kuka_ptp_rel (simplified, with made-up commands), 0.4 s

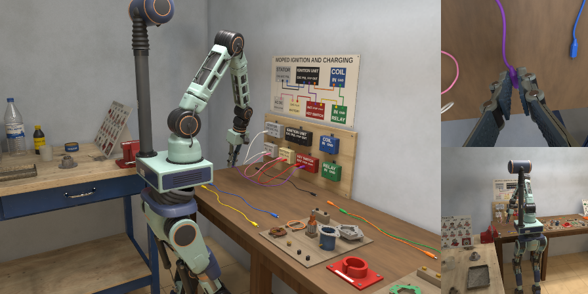R joints 5 29 25 128 9 24 -91, 371 184 95, -5 26 -96, -98 -18 0, 11. Torso joints 405. Base. Camera -521 -1186 599, 50 83 -25, 86 -52 0

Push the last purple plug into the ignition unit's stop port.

PTP_REL {A1 0.27, A2 -5.55, A3 -7.61, A4 -4.66, A5 5.43, A6 3.69, A7 16.07}
GRIP(0.3)
